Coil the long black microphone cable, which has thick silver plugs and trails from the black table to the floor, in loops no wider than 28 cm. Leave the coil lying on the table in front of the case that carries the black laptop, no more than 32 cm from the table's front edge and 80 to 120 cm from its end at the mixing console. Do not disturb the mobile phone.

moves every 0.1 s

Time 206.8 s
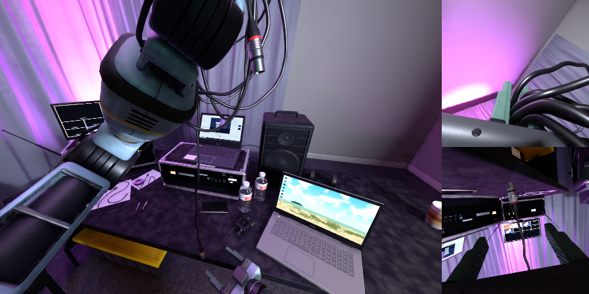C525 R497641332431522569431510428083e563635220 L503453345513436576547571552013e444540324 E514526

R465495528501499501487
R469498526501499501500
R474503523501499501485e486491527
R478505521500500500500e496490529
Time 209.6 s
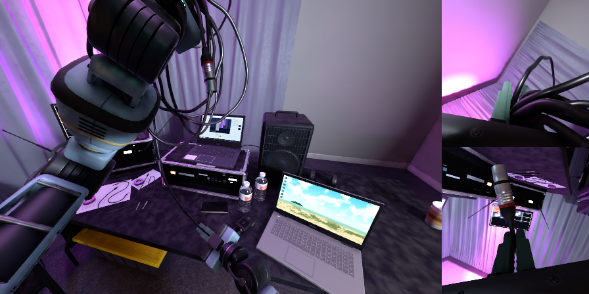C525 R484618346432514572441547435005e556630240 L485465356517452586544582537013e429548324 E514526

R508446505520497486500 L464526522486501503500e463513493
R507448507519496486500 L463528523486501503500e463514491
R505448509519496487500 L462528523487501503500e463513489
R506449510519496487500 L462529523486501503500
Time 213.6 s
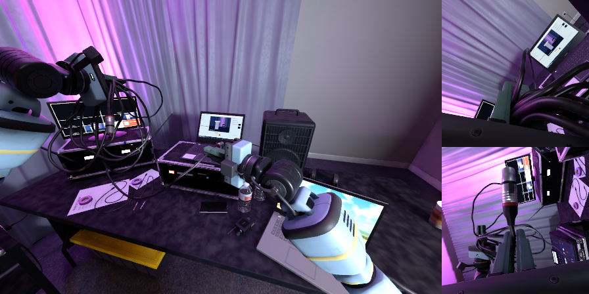C525 R492552355423501564500600499005e579595275 L426511386525519595532591474013e381560299 E514526

R500521500500500500500e486537504 L500521500498501500500e499523507
R500523499e487538503 L500522499e498524505
R500523499e488536502 L500523499e497525503
R500520499e489532503 L499520499e499523504
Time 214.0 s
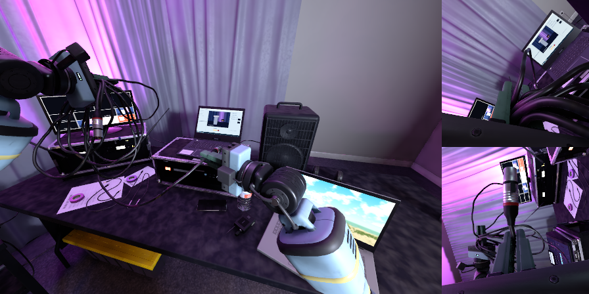C525 R490551348423501564500600499005e571601269 L424510379525519595532591473013e378560294 E514526

R500519499e491529503 L499519499e499522504
R500519500e492527503 L500519498e500522504
R500517500e492525503 L500517498e500521504
R500517499e493524503 L500517499e500520503
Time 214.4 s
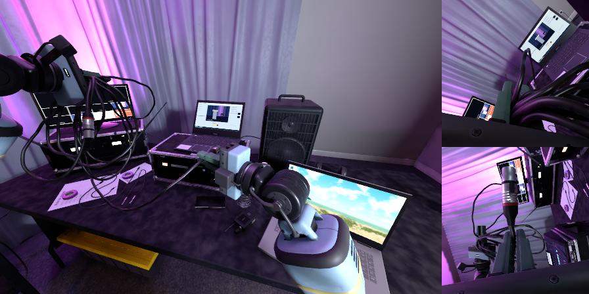C525 R488549343423500564500600499005e566603266 L423508374525519595532591473013e377559291 E514526

R500517499e494524502 L500518499e500520503
R500517500e494523502 L500517499e500520503
R500518500e494523501 L500518499500500501500e499519502
R500518499e494523500 L500518500e499520501
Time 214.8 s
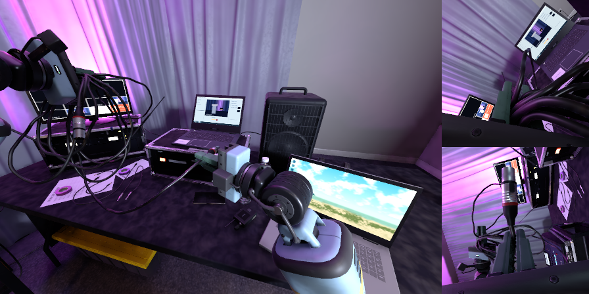C525 R487548340423500564500600499005e563603264 L422507371525519595531591474013e376559289 E514526

R500517499e494522500 L500517500499500500500e500519502
R500518500e495521501 L500517499e499518502
R500518500e496522501 L500518499e499519501
R500518500e495522500 L500519499e499520501
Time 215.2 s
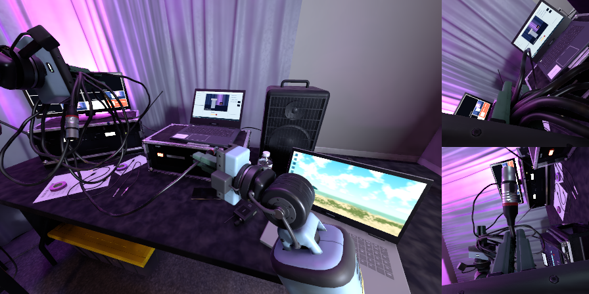C525 R487547337423500564500600499005e560604262 L421506368525519595532591474013e375558287 E514526

R500518500e495522500 L500518499e499519501
R501519500e495523500 L500519500e499519500
R501520500e495523500 L500519500499500500500e499520500
R500519499e495523500 L500519500e499520501
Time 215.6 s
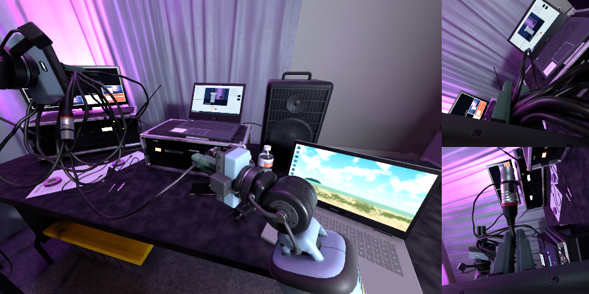C525 R486547335423500564500600499005e557605259 L421505366525519595532591474013e374558285 E514526

R499520499e495523500 L500520499e498520500
R500521500e494524499 L500522499e498521499
R500520500501501500500e494523499 L500521500e498520500
R500519500e495522500 L500519500e498519501
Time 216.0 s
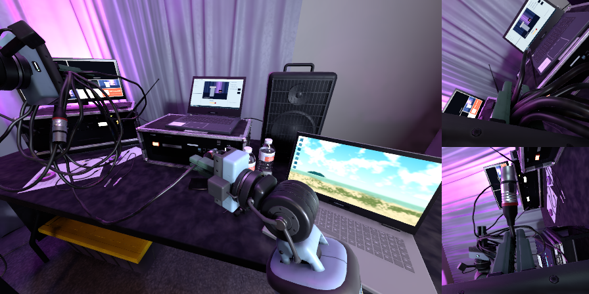C525 R486546332423500564500600500005e554606257 L420506363525519595532591474013e372557282 E514526

R500519500e494522501 L500518499e499519501
R500518500e493522502 L500517499e499519502
R500515500e492520504 L500514499500500500500e500518504
R500510499e492515504 L500510499e500514503
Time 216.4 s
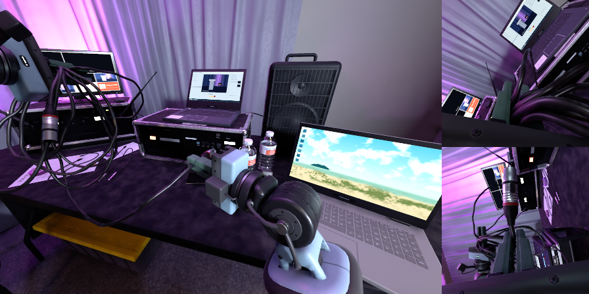C525 R485544329423500564500600500005e550606255 L419503360525518595532591475013e371556281 E514526

R500505499e493509501 L500506499e500508501
R500501499e495503499
Re498501498 L500500499
hold
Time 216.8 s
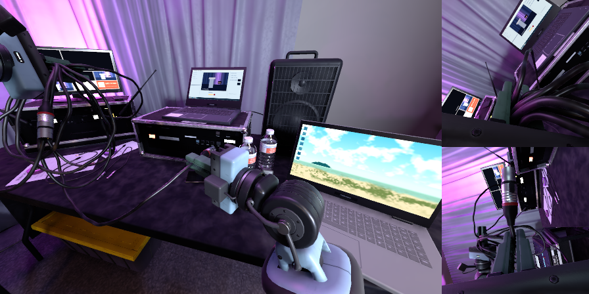C525 R485543329423500564499600500005e547607255 L419502359525518595532591475013e371556281 E514526

hold
hold
hold
E501499
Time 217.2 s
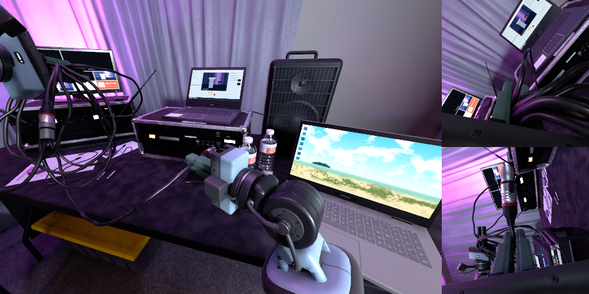C525 R485543329423500564500600500005e548607255 L419502359525518595532591475013e371556281 E514526

E513483
E534456
E557427
E569411
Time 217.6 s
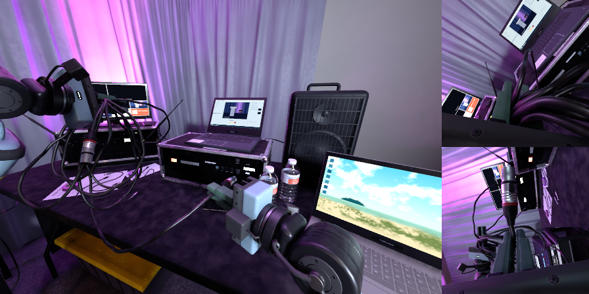C514 R500547330434500575500600500005e551611247 L440506370539518590528591470013e381560300 E523514

E564417
E544444
hold
hold
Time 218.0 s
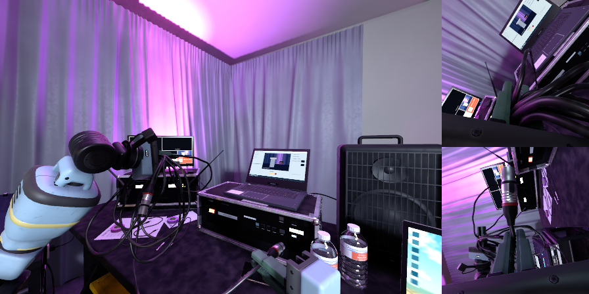C500 R519552329449500586500600500005e553616238 L467511379555518581522591465013e396565321 E534500

hold
hold
hold
hold
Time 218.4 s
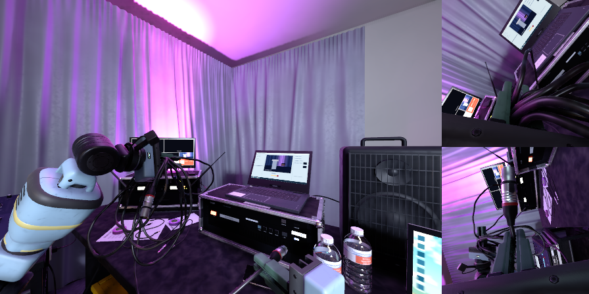C500 R519552329450500586500600500005e553616237 L468511380556518581521591465013e396565322 E534500

hold
hold
E500510
E500536
E500567
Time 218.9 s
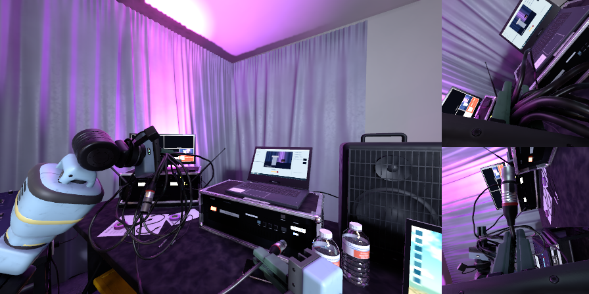C502 R519551328450500586500600500005e553615237 L468510379556518581521591465013e396564322 E534503

E500591
E500595
E500577
hold
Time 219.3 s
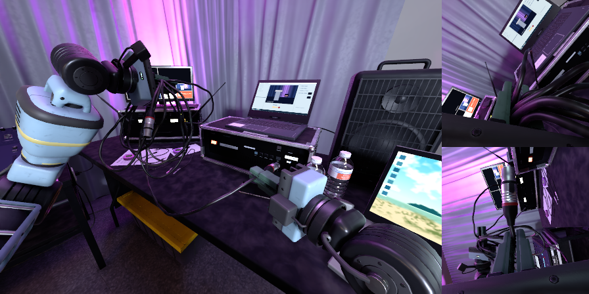C524 R519544329450500587499600500005e553608237 L468503380556518581521591465013e396557322 E534525

hold
hold
hold
hold
hold
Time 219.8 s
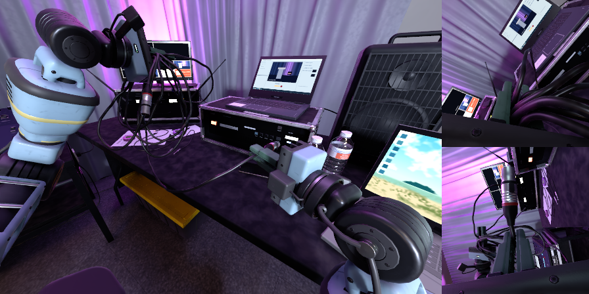C528 R520543329450500587499600500005e553606237 L469501380556518581521591465013e396555323 E534529

hold
L501511500492499505500
L502522500484498510500
L502525500480497512500
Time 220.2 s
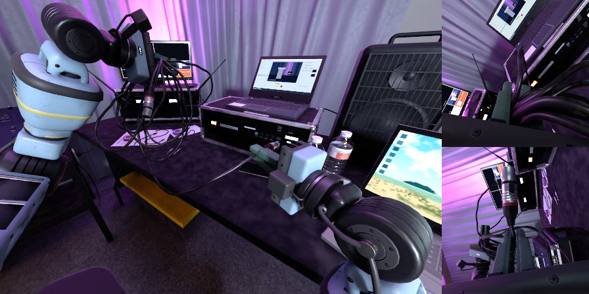C528 R520543329450500587500600500005e553606237 L469508380552534578514587452013e399553324 E534529

L501525500480497512500
L501525500480497512500
L501525499480497512500
L501525499480497512500e513486506
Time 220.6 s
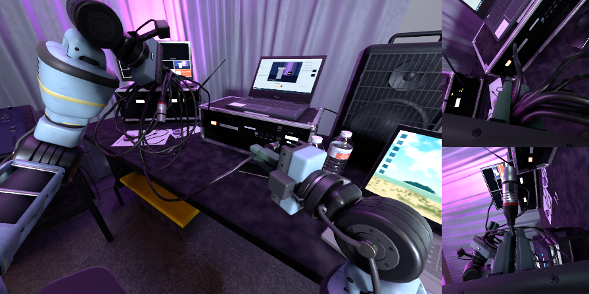C528 R520543329450500587499600500005e553606237 L469519380540564566503571430013e407548329 E534529

L501524498480497512500e508483503
L500523498481497512500e509482503
L501523498481497511500e510483503
L500525498480497511500e509485502
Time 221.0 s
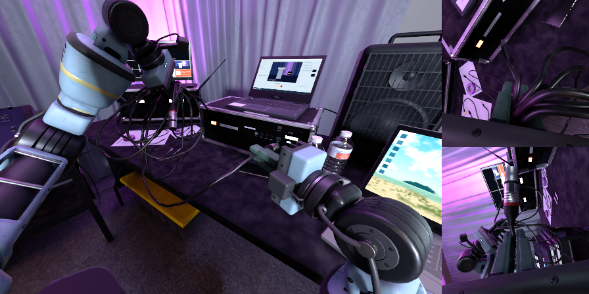C528 R520543329450500587499600500005e553606237 L469529380524585546497548413012e411541330 E534529

L499525498480497511500e510486502
L500527498479498510500e509484502
Re500501500 L501528498479498510500e507482500
Re501500500 L500527498480498510500e508481499
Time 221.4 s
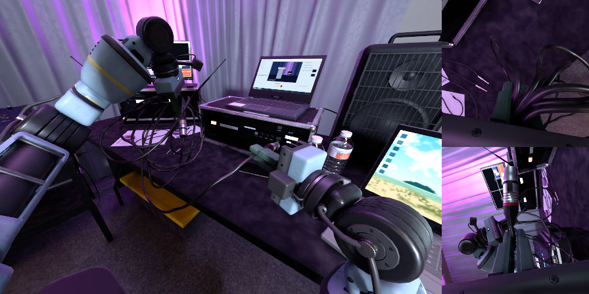C528 R520543329450500587499600500005e553606237 L469541379509598519495520402012e414533330 E534529

L500527498480498509500e513482500
L500527498479497509500e517482500
L499525498481497509500e520483501
L499515498488499506500e513491500
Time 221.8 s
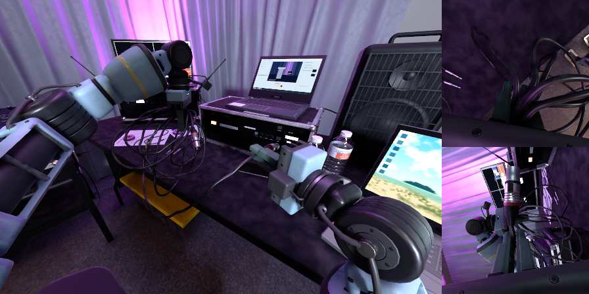C528 R519542329450500587500600500005e553606237 L469552378497600492498492400012e421526330 E534529

Le504497500
Re499501500
Le501500499
hold
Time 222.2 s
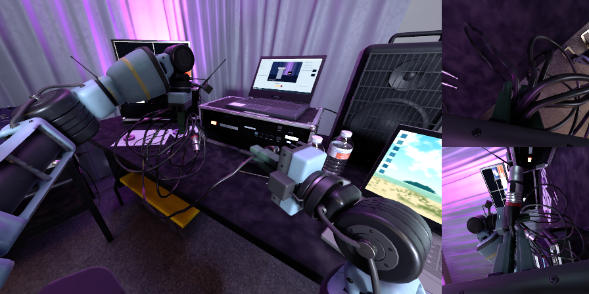C528 R520543329450500587499600500005e553606237 L469553378496599491498491400012e422526331 E534529

hold
hold
L500500500
hold
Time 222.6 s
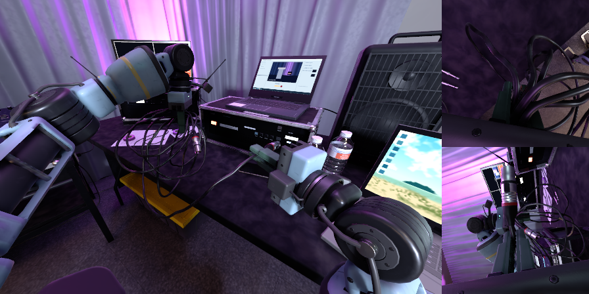C528 R520543329450500587499600500005e553606237 L469553378496600491498491400012e422525331 E534529

hold
hold
hold
hold
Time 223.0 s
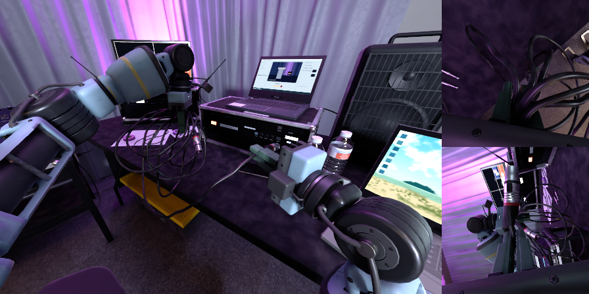C528 R520543329450500587500600500005e553606237 L469553378496600491498491400012e422525331 E534529

hold
hold
hold
hold
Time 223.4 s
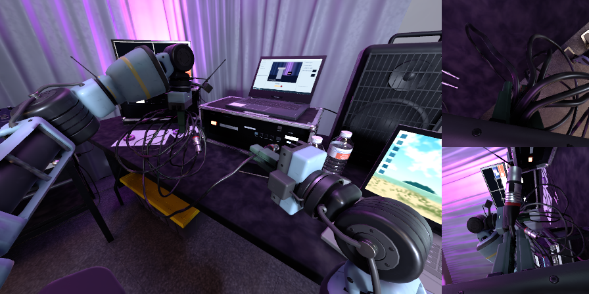C528 R520543329450500587500600500005e553606237 L469553378496600491498491400012e422525331 E534529

hold
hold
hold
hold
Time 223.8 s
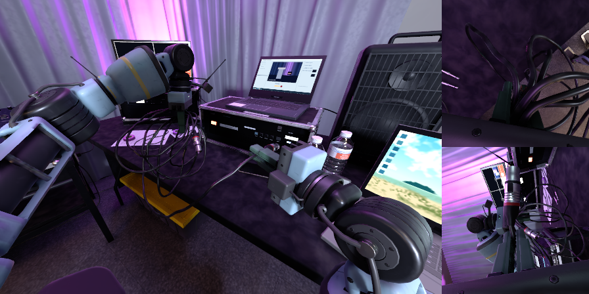C528 R520543329450500587500600500005e553606237 L469553378496600491498491400012e422525331 E534529

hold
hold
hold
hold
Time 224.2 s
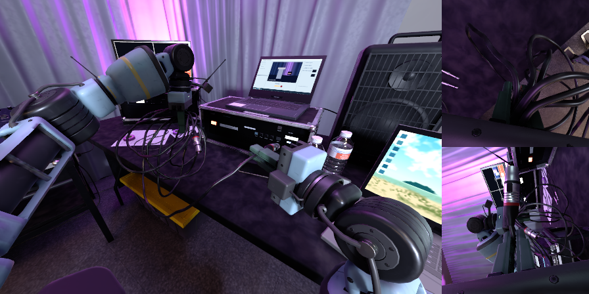C528 R520543329450500587500600500005e553606237 L469553378496600491498491400012e422525331 E534529

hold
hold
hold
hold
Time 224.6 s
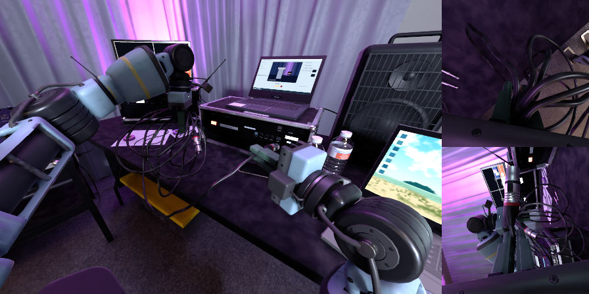C528 R520543329450500587500600500005e553606237 L469553378496600491498491400012e422525331 E534529

L508496483501509499500
L516494467504518497500
L517497465505519495500
L515504472503517492500
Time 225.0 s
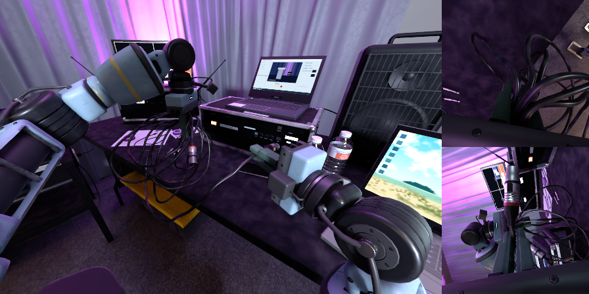C528 R520543329450500587499600500005e553606238 L475552366500600498476498403013e416526330 E534529

L509518488500511489500
L502528504497505487500e478517495
L496528520496502488500
L493522532497500490500
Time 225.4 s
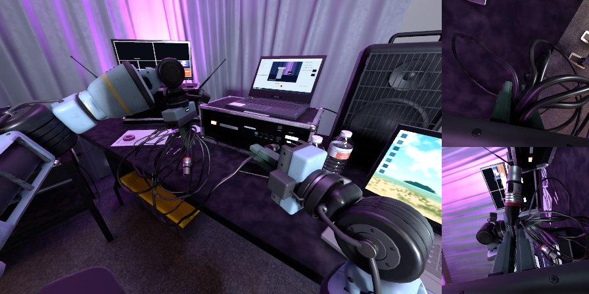C528 R520542329450500587500600500005e553606238 L475563370518598494469500405013e409532328 E534529

L492518538498499491500
L493517539499498491500
L497517540502497491500
L502518541505496491500
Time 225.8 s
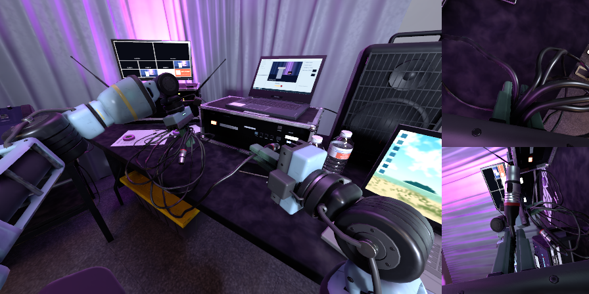C528 R519542329450500587500600500005e553606238 L473571387532595495473504404012e411537330 E534529

L507518541507496492500e511507503
Re500500499 L511518541509495492500e511507504
L513516541510494491500e513510503
L512516540511494492500e514510503
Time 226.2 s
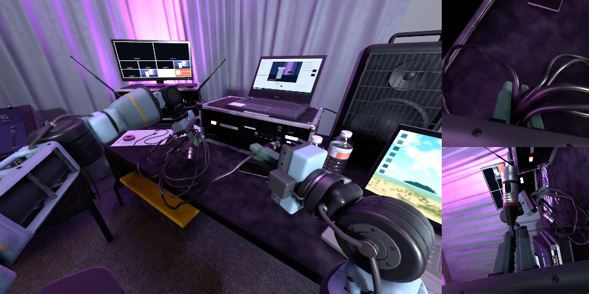C528 R519542329450500587500600500005e553606238 L478579405543590510481519404012e418540332 E534529

L512517536510493494500e514510503
L513514530509493496500
L513513525508494498500
L513510523508494499500
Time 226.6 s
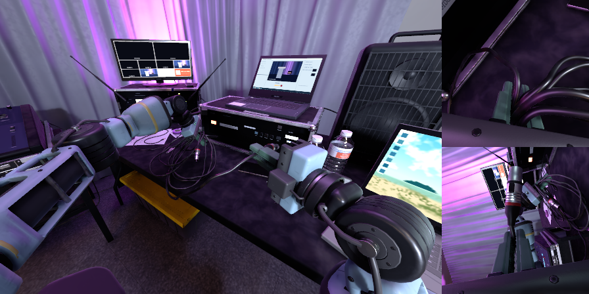C528 R519542329450500587500600500005e553606238 L483585418546585525491532406012e426544334 E534529

L513512521508494500500
L513513520508494500500
L511517515506495500500
L508519509504496500500
